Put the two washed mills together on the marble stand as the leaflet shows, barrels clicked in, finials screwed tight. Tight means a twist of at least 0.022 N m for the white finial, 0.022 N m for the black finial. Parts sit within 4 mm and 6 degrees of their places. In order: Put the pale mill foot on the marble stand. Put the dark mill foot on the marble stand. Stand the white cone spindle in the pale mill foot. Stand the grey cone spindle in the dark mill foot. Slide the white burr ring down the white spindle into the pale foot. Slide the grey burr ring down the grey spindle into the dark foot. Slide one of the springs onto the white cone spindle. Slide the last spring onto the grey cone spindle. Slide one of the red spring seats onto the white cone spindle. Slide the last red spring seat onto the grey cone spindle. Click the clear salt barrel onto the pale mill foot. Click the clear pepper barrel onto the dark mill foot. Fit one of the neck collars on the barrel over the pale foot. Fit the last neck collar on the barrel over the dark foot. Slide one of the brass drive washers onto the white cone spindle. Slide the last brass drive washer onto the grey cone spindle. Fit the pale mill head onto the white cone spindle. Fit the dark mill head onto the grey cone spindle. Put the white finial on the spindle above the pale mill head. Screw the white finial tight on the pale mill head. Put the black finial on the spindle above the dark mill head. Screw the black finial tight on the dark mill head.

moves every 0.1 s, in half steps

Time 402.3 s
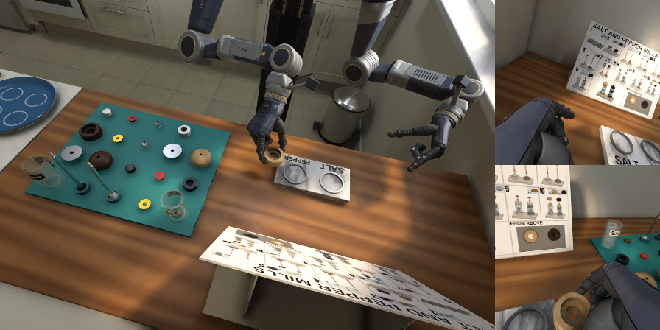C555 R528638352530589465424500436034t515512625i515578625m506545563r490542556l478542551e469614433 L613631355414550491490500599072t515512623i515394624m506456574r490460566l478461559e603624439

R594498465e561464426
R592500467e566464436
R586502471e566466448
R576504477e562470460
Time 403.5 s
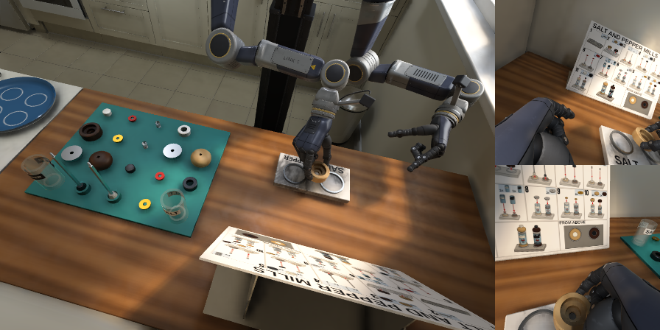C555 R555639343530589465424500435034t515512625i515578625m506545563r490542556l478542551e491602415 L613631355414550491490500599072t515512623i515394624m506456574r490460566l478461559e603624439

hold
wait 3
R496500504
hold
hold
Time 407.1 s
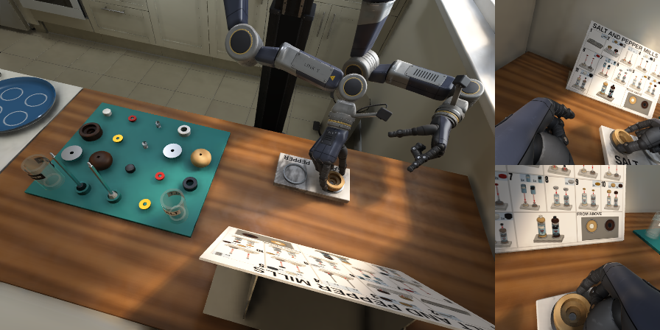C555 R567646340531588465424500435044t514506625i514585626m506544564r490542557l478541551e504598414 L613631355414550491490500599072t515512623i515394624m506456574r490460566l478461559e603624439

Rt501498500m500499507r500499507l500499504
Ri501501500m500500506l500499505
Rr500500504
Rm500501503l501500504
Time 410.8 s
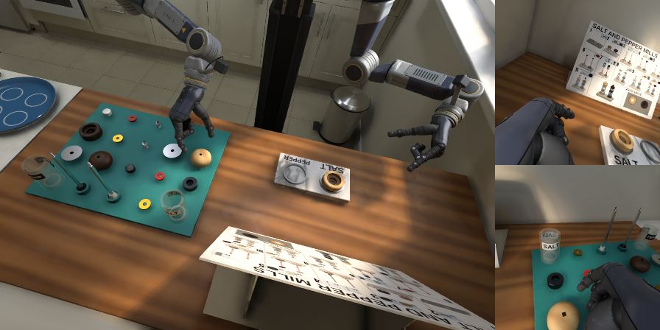C555 R471636361530588464424500435048t515504625i515590626m506543574r490541566l479539559e421583452 L613631355414550491490500599072t515512623i515394624m506456574r490460566l478461559e603624439

R396496525e467458576
R396496525e473456572
R396496523e478450564
R398496525e484448556
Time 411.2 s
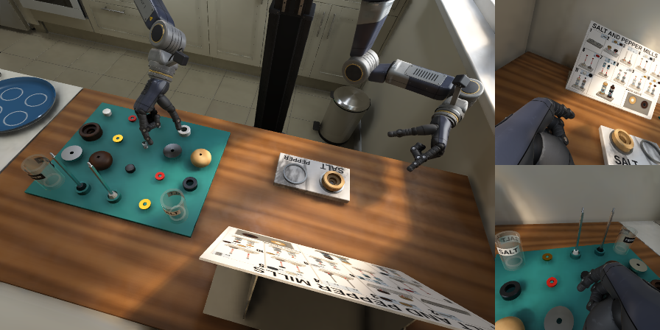C555 R451635365530588464424500435048t515504625i515590626m506543574r490541566l479539559e415573468 L613631355414550491490500599072t515512623i515394624m506456574r490460566l478461559e603624439

R398496525e488448548
R396496525e490442538
R396496523e492438524
R398496523e492430516
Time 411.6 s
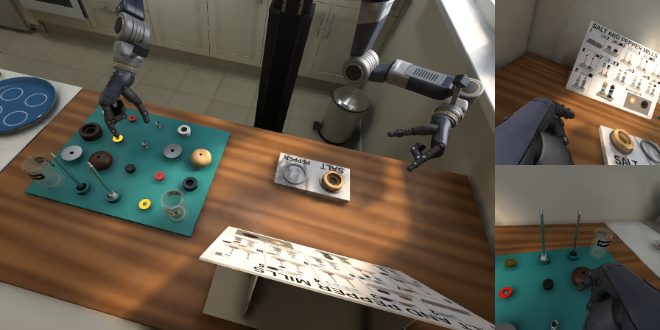C555 R428635370530588464424500435048t515504625i515590626m506543574r490541566l479539559e413561477 L612631355414550491490500599072t515512623i515394624m506456574r490460566l478461559e603624439

R398498525
R400498525
R402502523500500500500
R410510521
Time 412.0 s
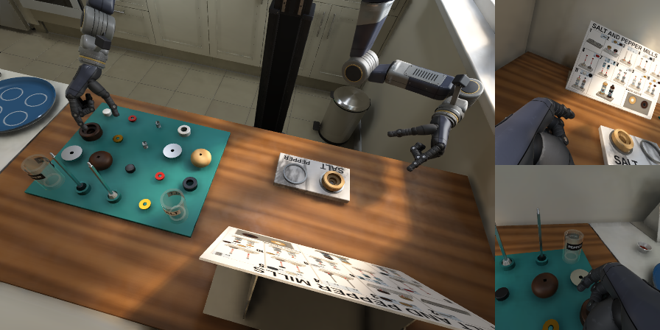C555 R403635376530588465424500435048t515504625i515590626m506543574r490541566l479539559e412544474 L612631355414550491490500599072t515512623i515394624m506456574r490460566l478461559e603625439

R432518515
R460526508
R484520506
hold
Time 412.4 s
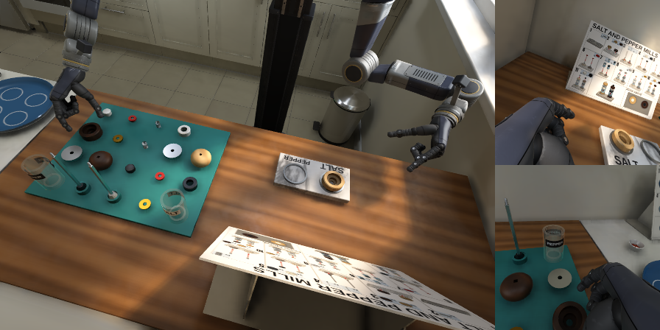C555 R393640378530588464424500435048t515504625i515590626m506543574r490541566l479539559e413538463 L612631355414550491490500599072t515512623i515394624m506456574r490460566l478461559e603625439

R502500504
hold
hold
hold
R502500500
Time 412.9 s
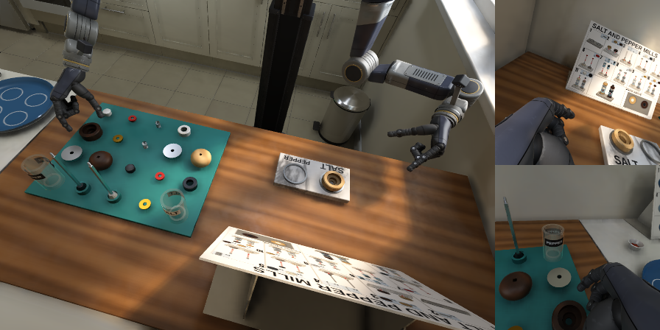C555 R393640378530588464424500435048t515504625i515590626m506543574r490541566l479539559e413538463 L612631355414550491490500599072t515512623i515394624m506456574r490460566l478461559e603625439

R504500500
hold
hold
hold
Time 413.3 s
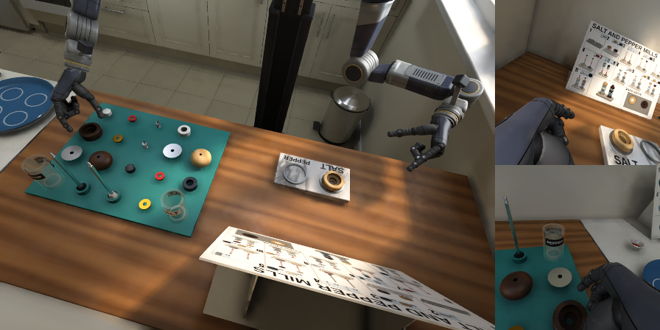C555 R393640378530588464424500435048t515504625i515590626m506543574r490541566l479539559e413539464 L612631355414550491490500599072t515512623i515394624m506456574r490460566l478461559e603625439

Re498506506
hold
Re498510510
hold
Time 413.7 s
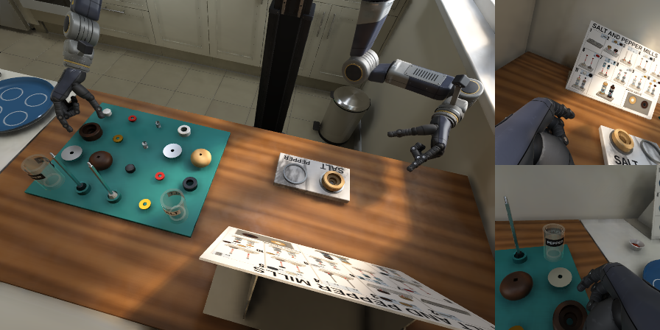C555 R393640378530588464424500435048t515504625i515590626m506543574r490541566l479539559e412540465 L612631355414550491490500599072t515512623i515394624m506456574r490460566l478461559e603624439

hold
Re500504506
hold
R502498502
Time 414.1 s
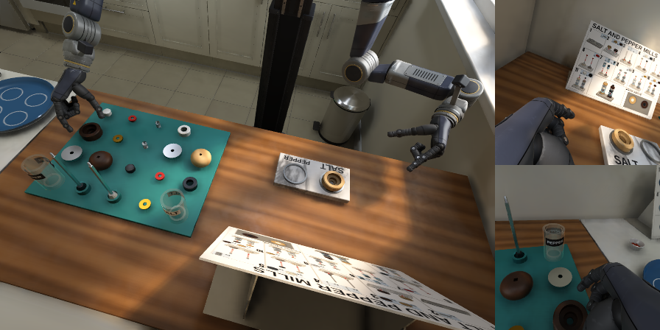C555 R393640378530588464424500435048t515504625i515590626m506543574r490541566l479539559e412541467 L612631355414550491490500599072t515512623i515394624m506456574r490460566l478461559e603624439

Re498508504
hold
hold
hold
hold
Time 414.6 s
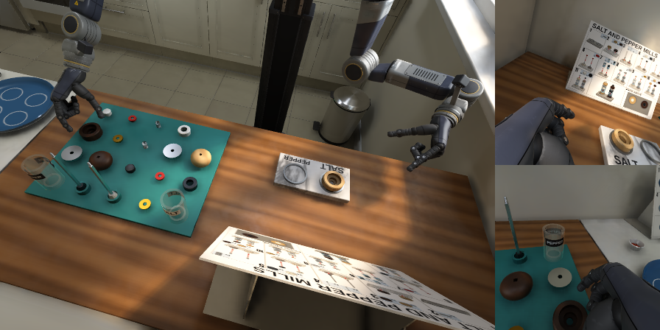C555 R393640378530588464424500435048t515504625i515590626m506543574r490541566l479539559e412542468 L612631355414550491490500599072t515512623i515394624m506456574r490460566l478461559e603624439

R502516500
R502532498
R502536498
R500530500
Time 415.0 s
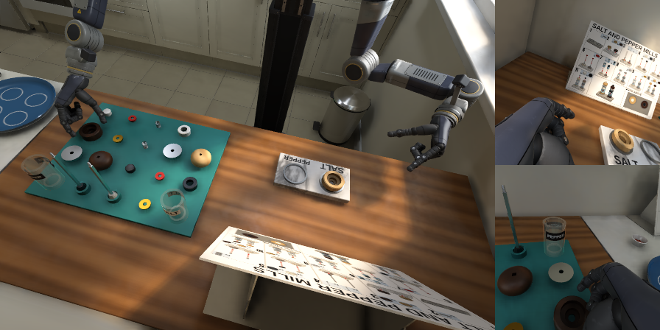C555 R393646377530588464424500435048t515504625i515590626m506543574r490541566l479539559e412547467 L612631355414550491490500599072t515512623i515394624m506456574r490460566l478461559e603624439

R502518502
hold
hold
Rt500503500i500497500
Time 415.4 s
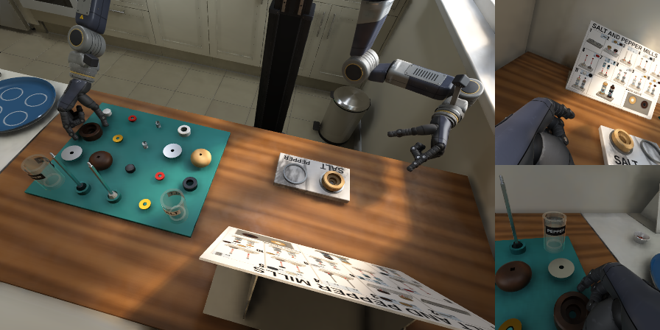C555 R393648377530588464424500435048t515504625i515590626m506543574r490541566l479539559e411550467 L612631355414550491490500599072t515512623i515394624m506456574r490460566l478461559e603624439

Rt500511500i500490500
Ri500490500
Rt500510500i500490500
Rt500500499i500498500
Rt500506499i500493499m500500498r500500498l500500499
